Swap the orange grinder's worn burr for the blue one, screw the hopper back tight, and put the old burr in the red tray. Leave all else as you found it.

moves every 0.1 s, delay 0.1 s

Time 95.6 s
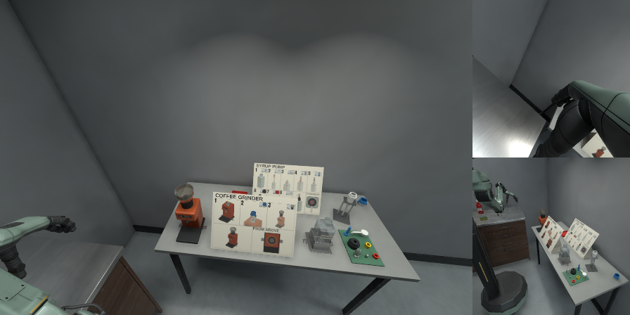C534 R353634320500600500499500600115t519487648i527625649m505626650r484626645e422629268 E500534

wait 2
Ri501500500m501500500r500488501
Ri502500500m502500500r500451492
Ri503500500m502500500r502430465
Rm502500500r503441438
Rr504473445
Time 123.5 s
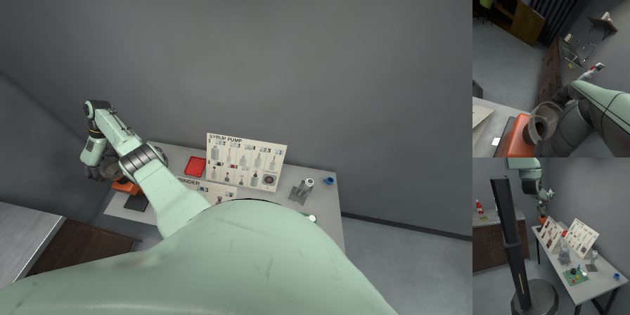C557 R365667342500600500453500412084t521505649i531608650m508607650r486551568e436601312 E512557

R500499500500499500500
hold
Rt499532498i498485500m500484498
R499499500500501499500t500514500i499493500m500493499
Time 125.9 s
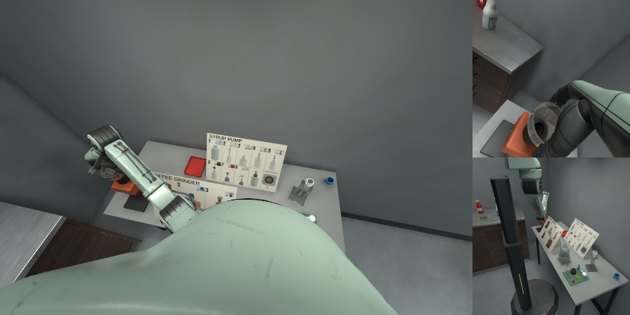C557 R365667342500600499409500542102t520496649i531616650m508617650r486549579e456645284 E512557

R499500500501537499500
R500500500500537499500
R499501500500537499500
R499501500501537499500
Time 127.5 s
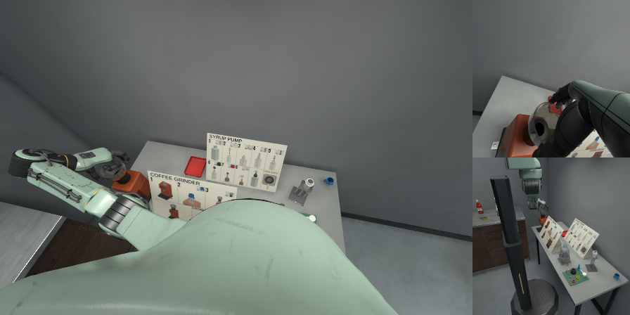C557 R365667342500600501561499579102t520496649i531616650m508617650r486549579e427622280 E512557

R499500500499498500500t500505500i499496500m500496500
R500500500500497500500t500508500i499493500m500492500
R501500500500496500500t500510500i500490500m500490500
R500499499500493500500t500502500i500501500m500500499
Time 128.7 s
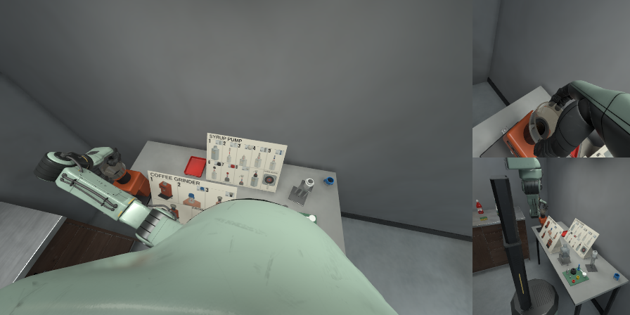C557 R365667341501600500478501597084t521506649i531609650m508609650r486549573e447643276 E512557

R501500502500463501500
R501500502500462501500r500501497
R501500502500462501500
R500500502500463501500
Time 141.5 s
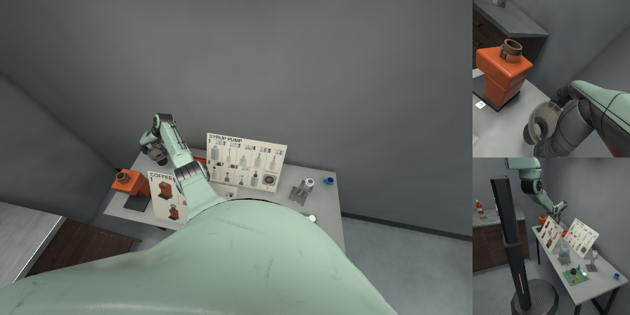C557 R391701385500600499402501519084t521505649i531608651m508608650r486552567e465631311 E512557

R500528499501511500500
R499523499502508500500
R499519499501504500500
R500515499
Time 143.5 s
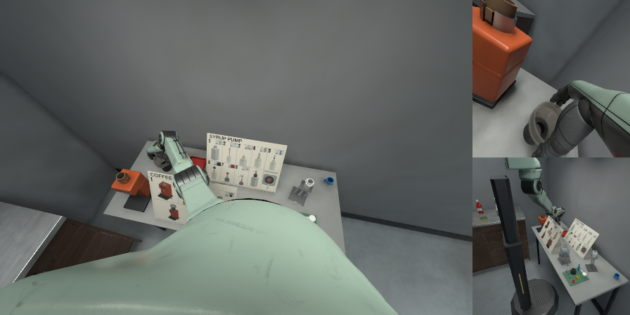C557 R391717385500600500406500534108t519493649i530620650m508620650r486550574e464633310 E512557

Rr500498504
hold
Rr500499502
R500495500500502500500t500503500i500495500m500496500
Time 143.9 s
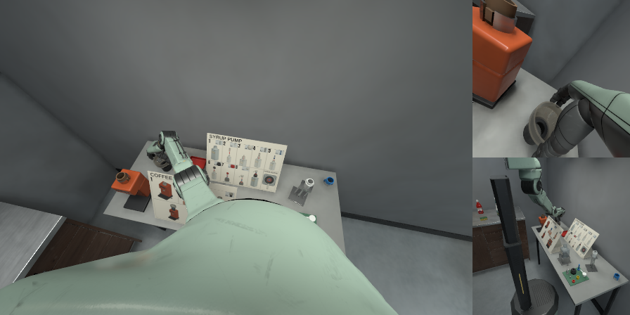C557 R391717385500600500406500534108t519492649i530620650m508620650r486548579e464633310 E512557

R499485500500507500500t500506500i500492500m500493500
R500478499500511500500t500509500i500490500m500490500
R500472498500514500500t500510499i501490500m500490500
R499467497500517500500t500510499i501489500m500489500
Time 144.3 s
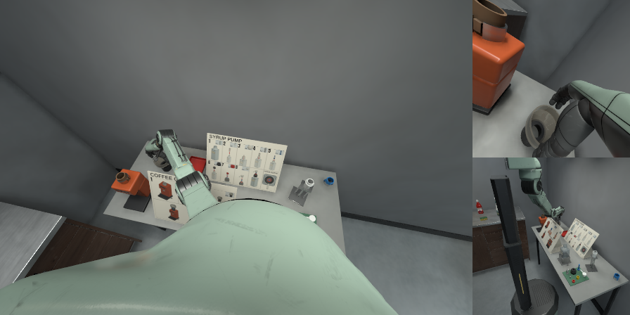C557 R391709385500600500411500546091t520500649i530610650m508611650r486548580e467640303 E512557

R497465495500518500500t500510500i500489500m500489500
R495466491499518499500t500510500i500494500m500489500
R492468488499519499500t500505500i500494500m500495500
R490470484500519499500t500503500i500495500m500495500
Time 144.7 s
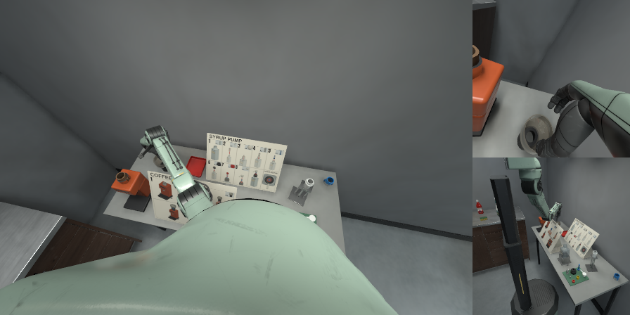C557 R389694382500600500427500569066t520513649i531599650m508597650r486548580e466644295 E512557

R488472480500518499500t500504500i500496500
R486475477500518499500m500498500
R484478475500518500500t500504500i500498500m500498500r500500499
R483481474500518500500t500499500i500500501m501500500r500501500
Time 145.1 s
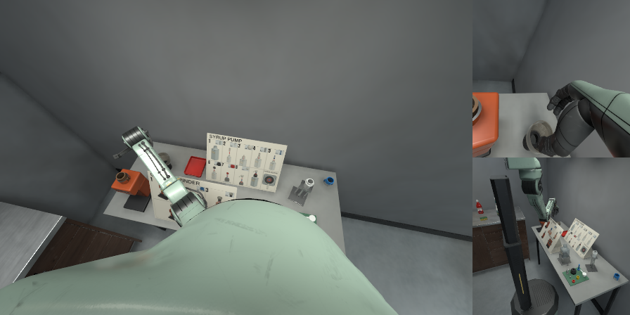C557 R384682373499600500450499586058t520517649i531594650m508594650r486548580e461646288 E512557

R482484472499518499500t500501500i500501500m500501500
R481486471499518499500i500501500m500501500
R481488471500518499500t500501500
R482490470500518499500r500499500
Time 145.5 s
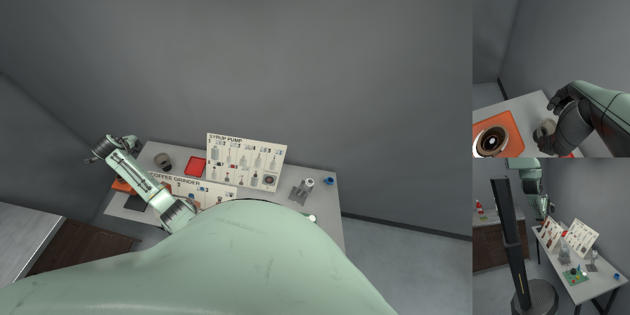C557 R376675361499600500476500597058t520518649i531594650m508595650r486549580e453644282 E512557

R482493470499518499500
R483495472499516499500
R485499476500514499500
R487503480500513499500
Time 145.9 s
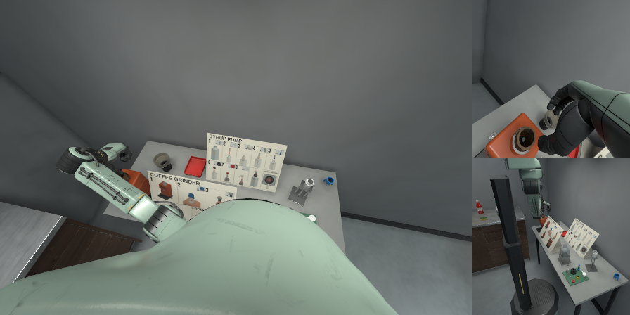C557 R369672348499600500502500600058t520518649i531594650m508595650r486548580e444640277 E512557

R490509484499511499500
R494514490500510500500
R498517495500508500500
R499516498499505500500
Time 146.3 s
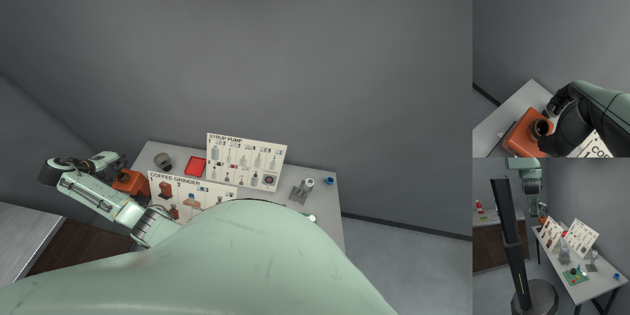C557 R365677342500600500519500598058t520518649i531594650m508595650r486548580e440637275 E512557

R500514500500503500500
R500512500500501500500
R500507500
hold
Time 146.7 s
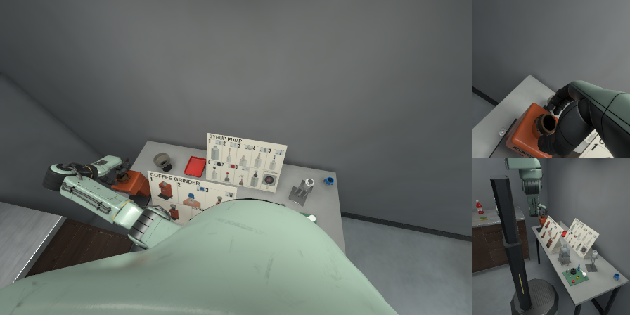C557 R365683342500600500523500597058t520518649i531594650m508595650r486548580e439637275 E512557

hold
Rt500502500i500497500m500498500
Rt500506500i500494500m500494500
Rt500509500i500491500m500491500
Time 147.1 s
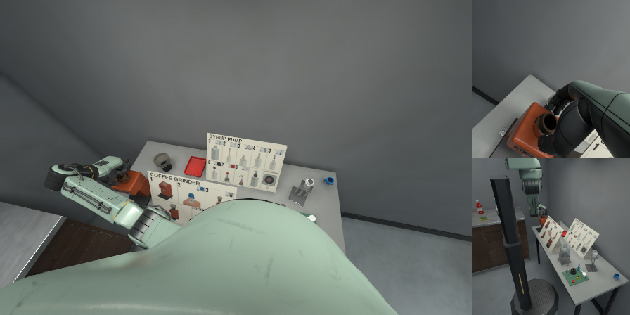C557 R365683342500600500523500597055t520519649i531593650m508593650r486548580e440637275 E512557

Rt500511500i500490500m500489500
Rt500510500i500489500m500489500
Rt500510500i500489500m500489500
Rt500506499i499497499m500497499r500500499
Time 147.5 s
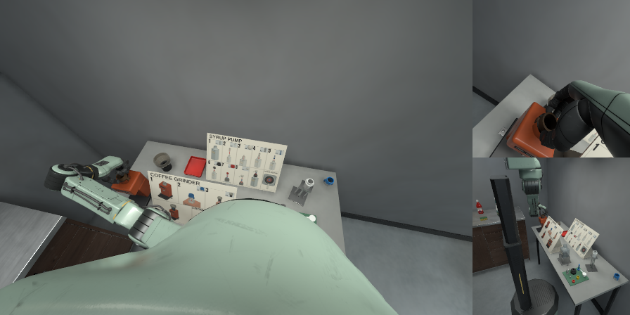C557 R365683342500600500523500597036t520527649i531582651m508582651r486548580e440637275 E512557

Rt502520494i498493497m499493496r500500497
Rt503533489i498487495m499487493r500500496
Rt503533489i498485495m499485494r500500496
Rt503533489i498482495m500483494r500500496
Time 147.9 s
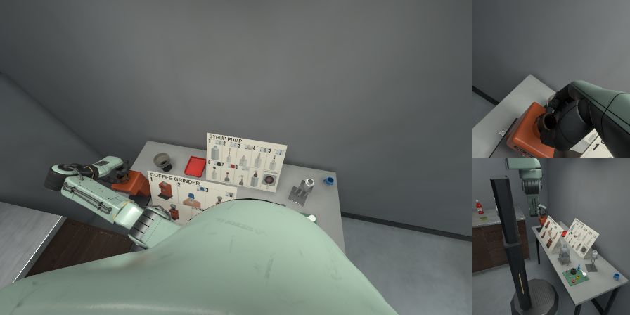C557 R365683342500600500523500597033t520530648i531582650m508582649r486548577e440637275 E512557

Rr500500497
Rr500501497
Rr500501497
R500500500
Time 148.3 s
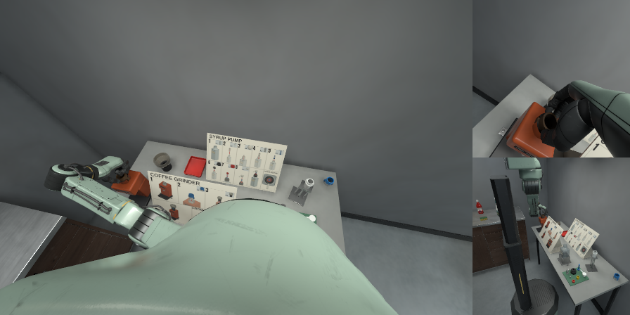C557 R365683342500600500523500597033t519530648i531581650m508582650r486549572e440637275 E512557

R500499500t504533489r500501497
R500497500
R500494500
R500490500r500501498
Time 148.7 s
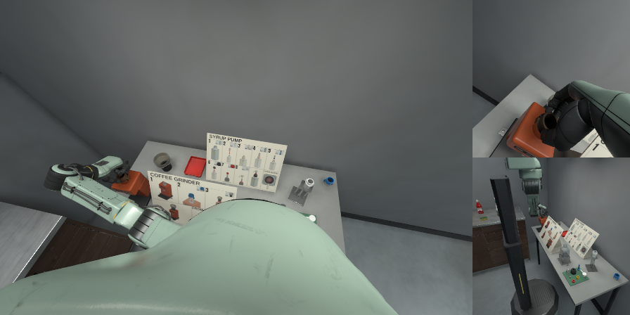C557 R365682342500600500523500597033t519530648i532581650m508582650r486550569e440637275 E512557

R500487500
R500485500500501500500
R502483501
R505480503499502500500
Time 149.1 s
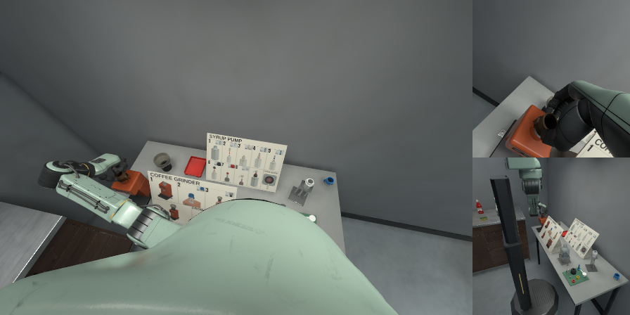C557 R365676342500600500524500597033t519530648i532581650m508582650r486551567e439636276 E512557

R510480507499503500500
R518488514499503499500
R525498519499503499500
R532509524499504500500
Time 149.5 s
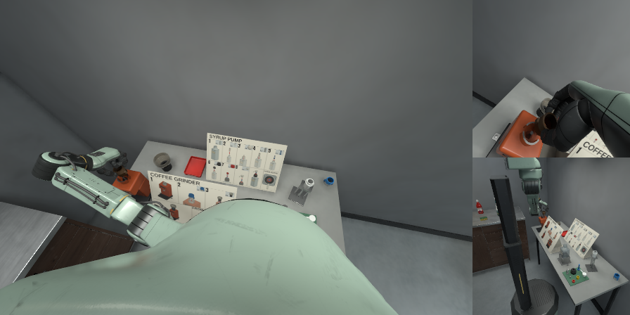C557 R371670346501600498528501596033t519530648i532581650m508582650r486551567e441636279 E512557

R536517527499504500500
R538521528498505499500
R538524528498505499500
R536526528499505499500
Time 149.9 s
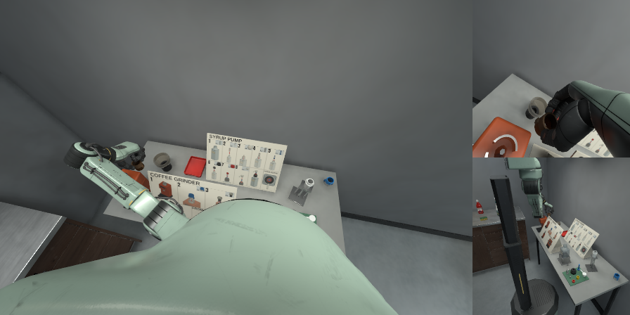C557 R387678358501600496534504594033t519530648i532581650m508582650r486551567e450641284 E512557

R536528527499505499500
R536528527499505500500
R536528526500505500500
R535528526500505499500t505533489r500501500
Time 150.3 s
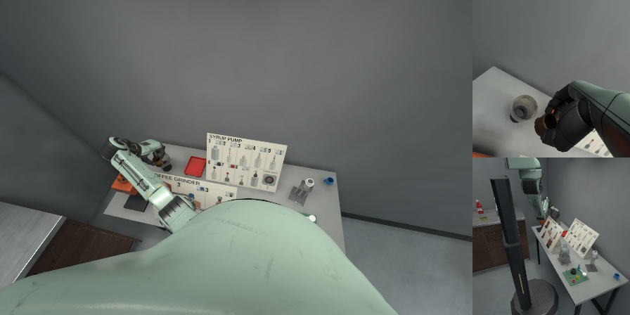C557 R403691370501600493541506591033t519530648i532581650m508582650r486551567e458644288 E512557

R535529527499505499500
R535529527499505499500
R535528526499505499500
R534527525500505500500
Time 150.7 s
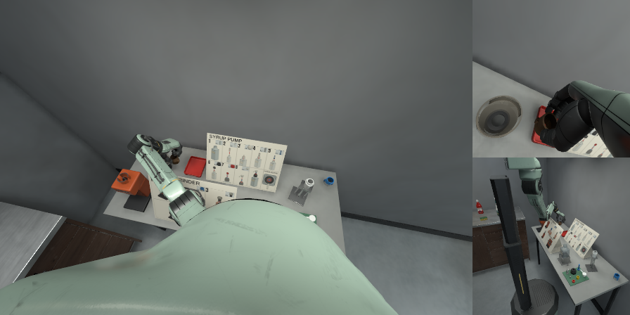C557 R419704382502600491548507587033t520530648i532581650m508582650r486552567e463644294 E512557

R532525524500505500500
R527520521500504499500
R520515515500502499500
R509507508
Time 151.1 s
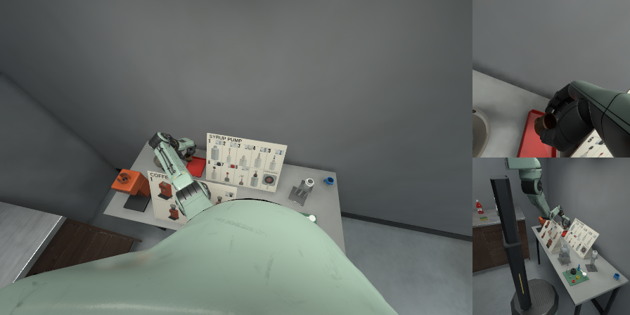C557 R432715392502599489554508584033t520530648i532581650m508582650r486552567e466641301 E512557

R502501502501501500500
hold
hold
R503505498500499500500
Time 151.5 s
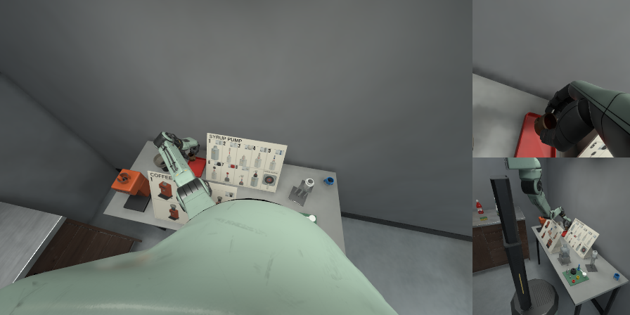C557 R433716393502599490555507583033t520530648i532581650m508582650r486552567e466640302 E512557

R505511498
R505515498500499500500
R502516499500498500500
R501518499
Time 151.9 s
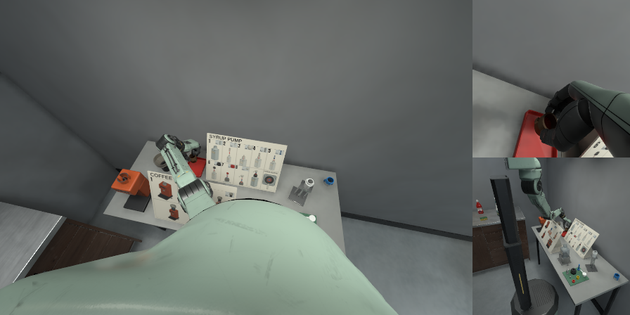C557 R435721393503599489553508584033t520530648i532581650m508582650r486552567e467641301 E512557

R500518500
R500516500
R500511500
hold
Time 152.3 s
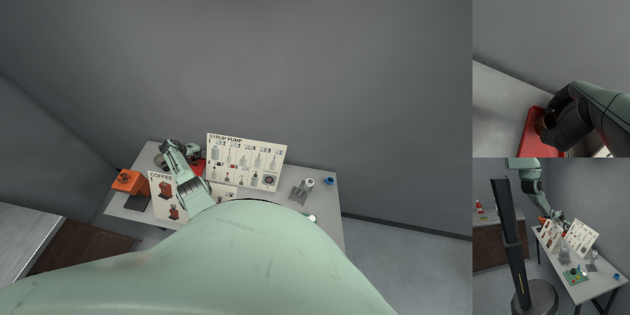C557 R435729392503599489553508585033t520530648i532581650m508582650r486552567e466638303 E512557

hold
R500501499
hold
hold
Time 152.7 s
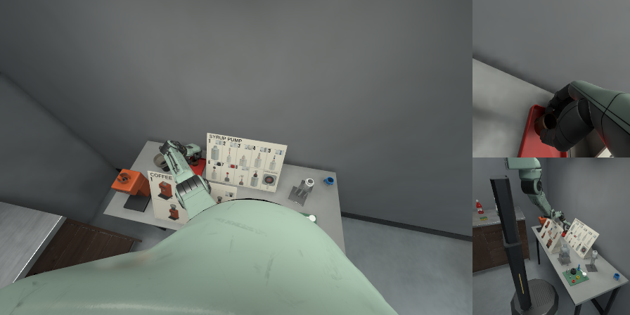C557 R435729393503599490553507585033t520530648i532581650m508582650r486552567e466638304 E512557

R500501500500499500500t503525493i498487497m499487496
R500500500500498500500t501509498i499495499m500496499
Rt500499500i500501500m501500500
Rm500501500
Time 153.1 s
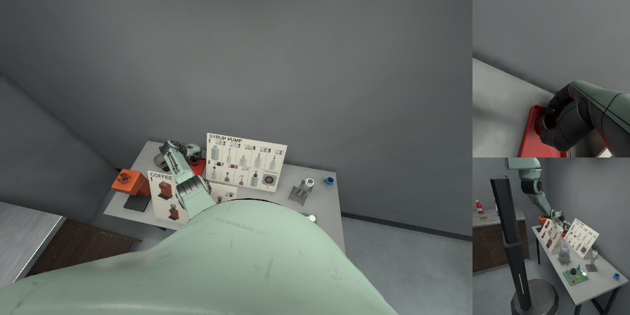C557 R435729393503599490551507586034t520529649i532582650m508582650r486552567e466639303 E512557

R500499500i500501500
Rt500501500i500501500m500501500
R500497500t500498500i500503500m500503500
R500493500t500494500i500507500m500507500r500499503
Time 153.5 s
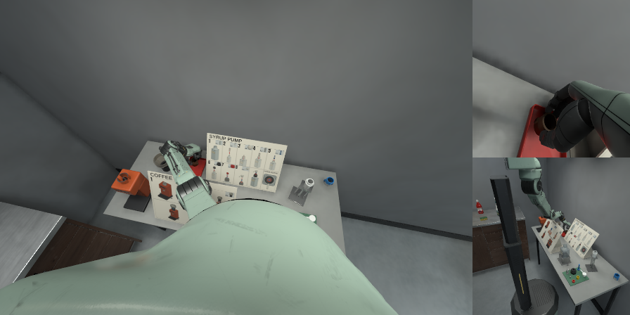C557 R435729392503599490551507586038t520527649i532584650m508584650r486552567e466639303 E512557

R500489500500501500500t500490500i499509500m500510500r500499506
R500483500500502500500i499508500r500499506
R501471500t500496500r500499507
R501460500500501500500r500499506
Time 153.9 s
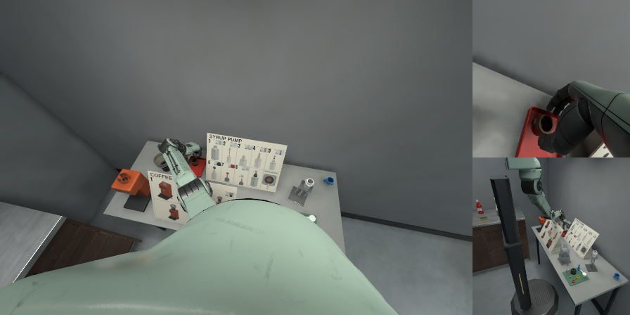C557 R435722392502599490553507585057t520518649i531593650m508594650r486550573e468642300 E512557

R502452500r500498505
R503449499500501500500
R504448500
R505449499500501499500
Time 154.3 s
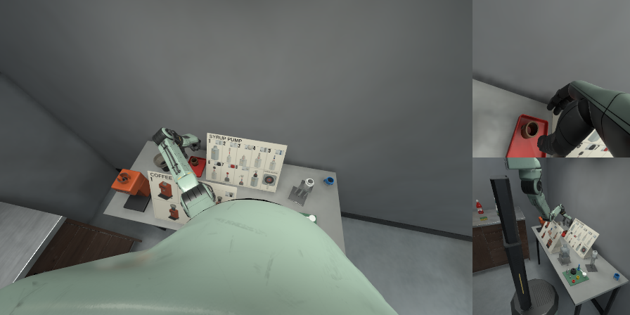C557 R436701392502600491554507584058t520518649i531594650m508595650r486548579e470645298 E512557

R506449499500501499500
R509449499
R513449499500501500500
R517450498t499500500
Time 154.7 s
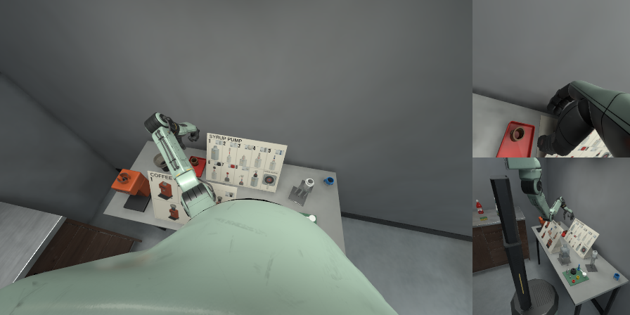C557 R439678392502600492555506584058t520518649i531594650m508595650r486548579e470644299 E512557

R522456497
R527463496499501499500
R533476495
R539488494500501500500
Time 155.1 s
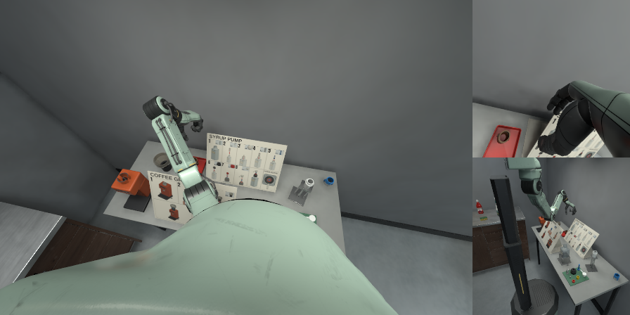C557 R450660390502600493556505583058t519518649i531594650m508595650r486548579e473644301 E512557

R545497493500501500500
R549500492500501499500
R551501492500501499500
R552502492500502500500
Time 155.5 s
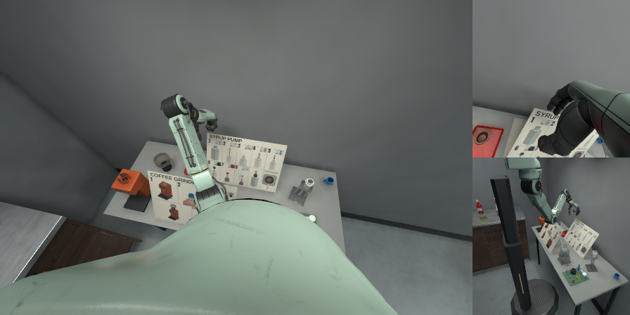C557 R470659387501600493557505582058t519518649i531594650m508595650r486548579e484649297 E512557

R551502492
R551502492500501499500
R552502492501501499500
R552502491
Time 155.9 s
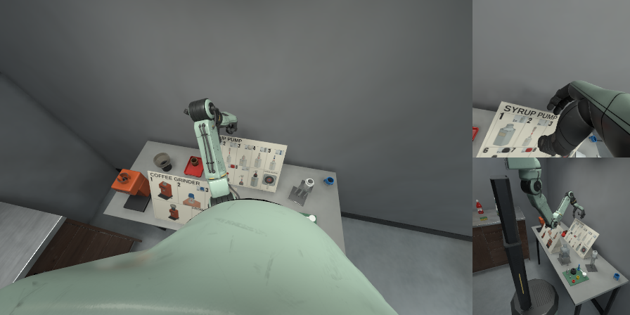C557 R493660383501600494558504581058t519518649i531594650m508595650r486548579e495654293 E512557

R551502491500501499500
R551501492
R551502492500501500500
R551501491501502500500
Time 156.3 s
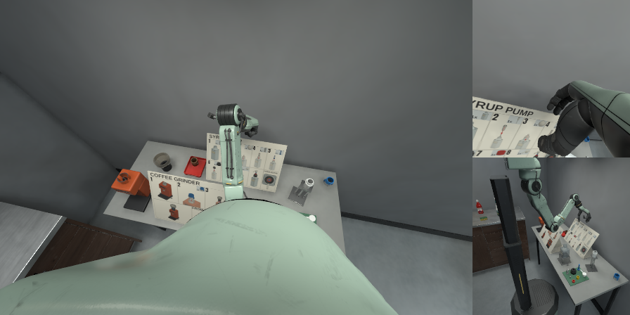C557 R516660380501600494559504581058t519518649i531594650m508595650r486548579e504656289 E512557

R551502491
R551502491
R551501492501501499500
R551501492
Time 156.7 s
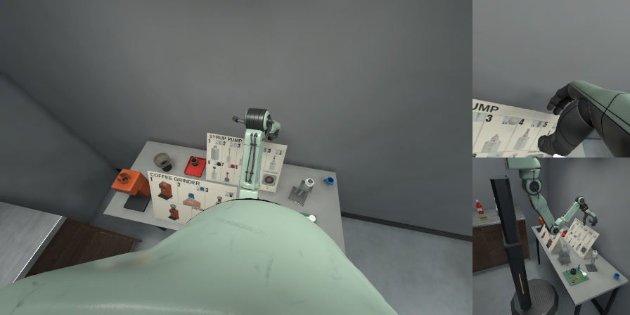C557 R539661376501600495560504580058t519518649i531594650m508595650r486548579e513657286 E512557

R551502491500501500500
R552501491
R551501492501502499500
R551502492
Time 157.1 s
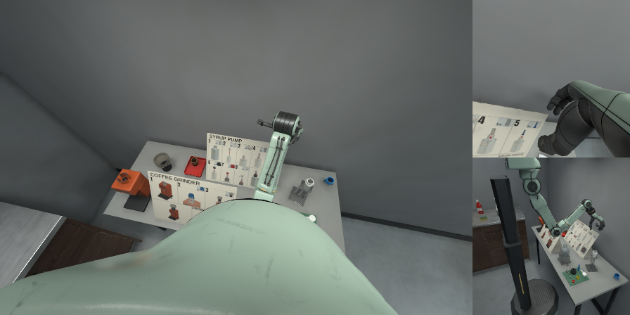C557 R562662372500600495561503579058t519518649i531594650m508595650r486548579e522656286 E512557

R551502491
R551501491501501500500
R551501491
R551501491501501499500
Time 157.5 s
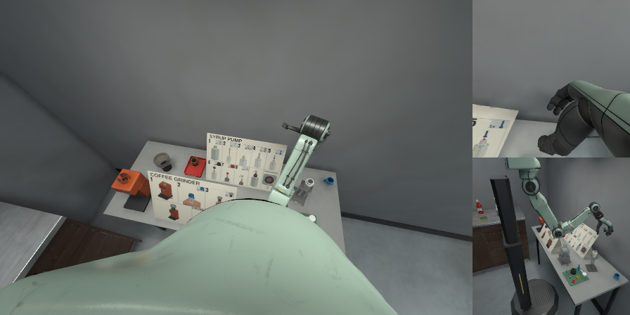C557 R585663369500600496562503578058t519518649i531594650m508595650r486548579e533653286 E512557

R551501491
R551502492501501499500
R551502492501502499500
R549503492
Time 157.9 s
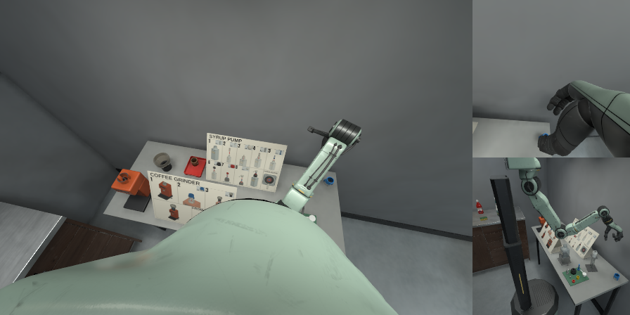C557 R608663365500600497563502577058t519518649i531594650m508595650r486548579e544649286 E512557

R544508493
R538517493501501499500
R531529495
R526539496501501499500
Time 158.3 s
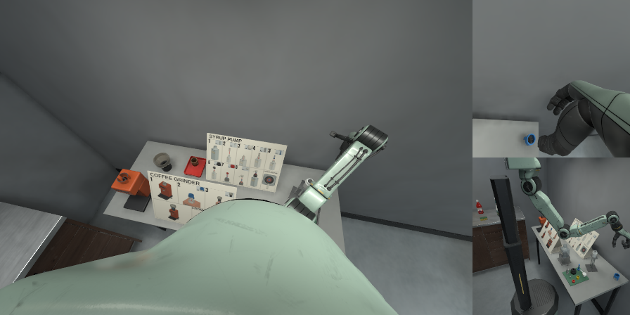C557 R627669362500600498565502576058t519518649i531594650m508595650r486548579e552645285 E512557

R519546497501501499500
R513550498
R508551499501501499500
R506552499501502499500
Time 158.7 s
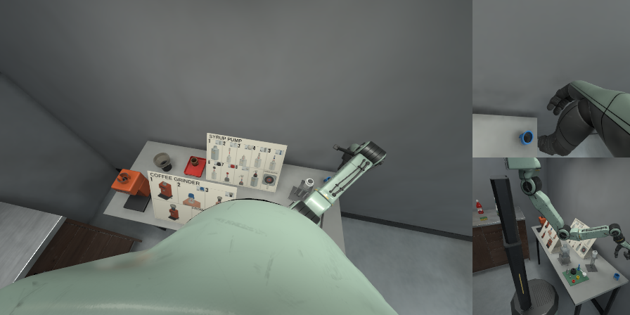C557 R635690361500600498565502576058t519518649i531594650m508595650r486548579e552646283 E512557

R504551499
R502548500501501499500
R500541501
R498533501
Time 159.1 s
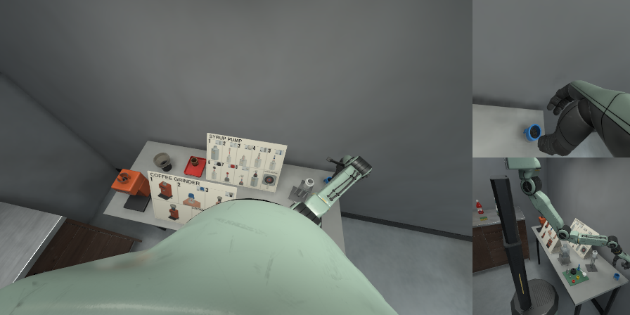C557 R637711360499600499567501574058t519518649i531594650m508595650r486548579e553645283 E512557

R498518501
hold
R499500500501500500500
hold
